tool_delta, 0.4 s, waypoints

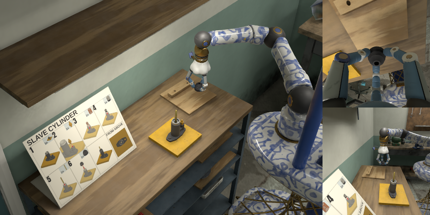R 176 1261 1553, -1 100 -1, 100 1 -8, 34, tips 0 -24 147, 22 13 146, -23 13 146. Camera 1381, 0 67 74, 100 0 0

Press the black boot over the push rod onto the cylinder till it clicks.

R450479421500500500485t500506498i492495497m507496497
